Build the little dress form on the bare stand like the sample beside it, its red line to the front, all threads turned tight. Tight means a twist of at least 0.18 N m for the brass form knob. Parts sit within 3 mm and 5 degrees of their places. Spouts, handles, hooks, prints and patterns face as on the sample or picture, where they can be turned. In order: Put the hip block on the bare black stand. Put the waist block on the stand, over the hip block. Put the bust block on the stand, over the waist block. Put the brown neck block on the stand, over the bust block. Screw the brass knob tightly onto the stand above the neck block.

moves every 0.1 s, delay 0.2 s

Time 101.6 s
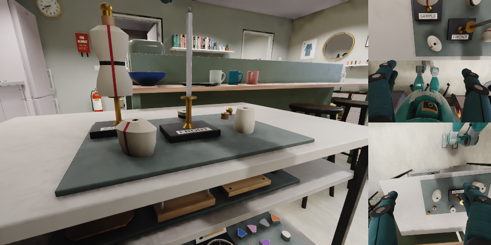C515 R566457316500600500405500469126t500425646i512574647m488574647e613415260 L477470307500600500595500531126t500575645i512426647m488426647e414425268 E482515

B513483513
B508489508
hold
hold
hold
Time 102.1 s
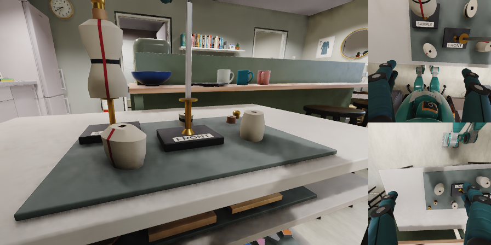C515 R566457316500600500405500469126t500425646i512574647m488574647e613415260 L477471308500600500595500531126t500575645i512426647m488426647e414425267 E482515

hold
hold
hold
hold
hold
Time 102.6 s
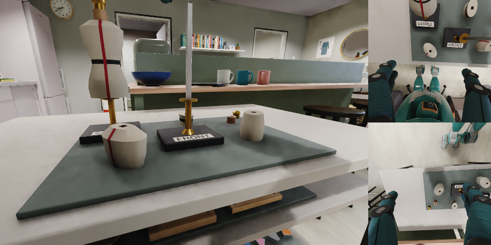C515 R566457316500600500405500469126t500425646i512574647m488574647e613415260 L477470307500600500595500531126t500575645i512426647m488426647e414425268 E482515

E499489
E498467
E496446
E496440
E497455
hold
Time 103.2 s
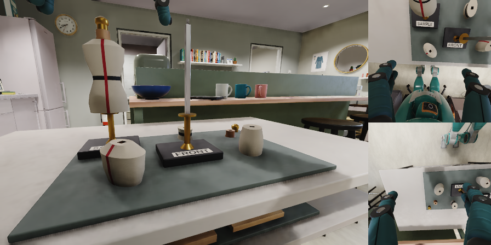C509 R565460317500600500405500468126t500425646i512574647m488574647e613418261 L476473307500600500595500531126t500575645i512426647m488426647e414428267 E482509

hold
hold
hold
hold
hold
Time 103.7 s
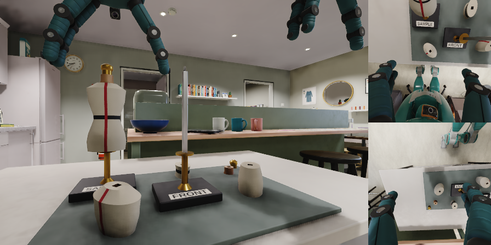C500 R564464318500600501406500467126t500425646i512574647m488574647e612422263 L475477308500600500595500532126t500575645i512426647m488426647e414432267 E481500

hold
R501500500
R503501501500498501500
R505501503499496503500e505505501
R508502506498495505500e507507502
R510503507498493507500e510511503
R513505508498490508500e512515504
R514507510498487510500e513518506
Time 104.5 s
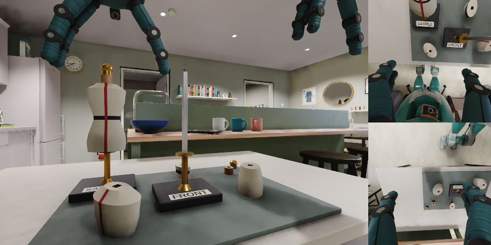C500 R568465320493600498409493460126t500425646i512574647m488574647e616426264 L475477308500600500595500532126t500575645i512426647m488426647e414432267 E481500

R514510512498485511500e513520508
R514513513498483512500e513523510
R513517514499481513500
R510520515500479514500
R506523516500477515500e508528519
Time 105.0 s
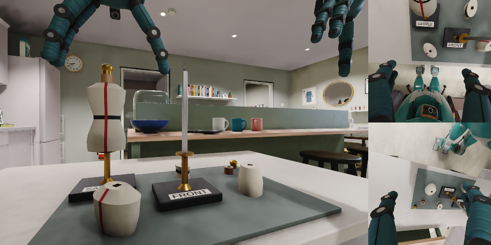C500 R574470325476597490425475439126t500425646i512574647m488574647e621434268 L475477308500600500595500532126t500575645i512426647m488426647e414432267 E481500

R502525516501475515500e505530524
R497527517502473516500
R492528517503472516500
R487529517504471516500e492525530
R483528516505470515500e487519531
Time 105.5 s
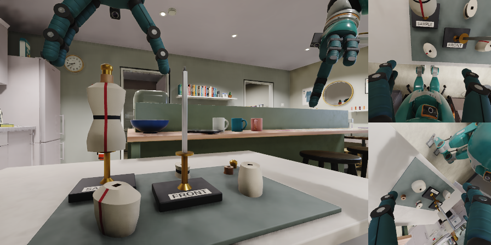C500 R574484335456586473476460412126t500425646i512574647m488574647e624452282 L475477308500600500595500532126t500575645i512426647m488426647e414432267 E481500

R478524515506469514500e483516530
R476524513506470513500e480514530
R474521512506470513500e477511529
R474517511507471512500e475506527
R474514510507472511500e472500526
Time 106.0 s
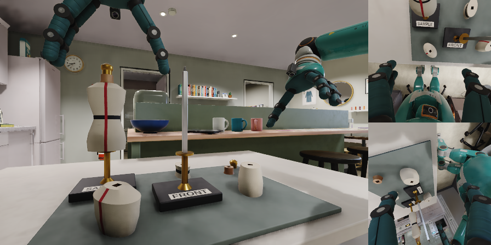C500 R562497342455577454538470412126t500425646i512574647m488574647e615461298 L475477308500600500595500532126t500575645i512426647m488426647e414432267 E481500

R475511508507474510500e473496522
R477508507507476509500e474495519
R480505506507478507500e475494517
R483503506506480506500e476493514
R485501506505482505500e477491511
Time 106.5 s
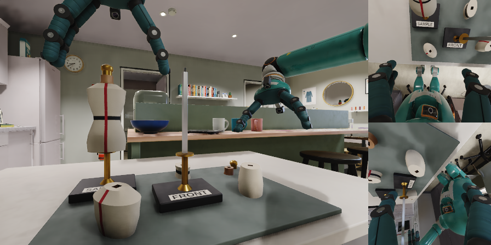C500 R549503346467576444578489439126t500425646i512574647m488574647e600460310 L475477308500600500595500532126t500575645i512426647m488426647e414432267 E481500

R487500505505484504500e480492509
R490498503504487503500e484493507
R493498503503490502500e488493503
R495499502503493501500e492496503
R497499501502496501500e496498502
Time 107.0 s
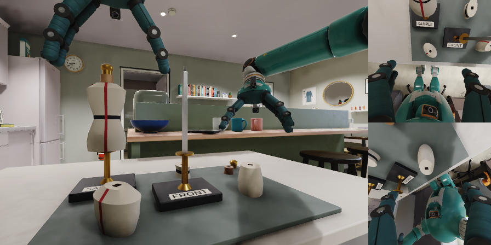C500 R543502348477578442592498461126t500425646i512574647m488574647e591456314 L475477308500600500595500532126t500575645i512426647m488426647e414432267 E481500

hold
R500500500500499500500
hold
hold
R500507500t500506500i500494500m500494500 L498505498502500499500t500493500i500507500m500507500
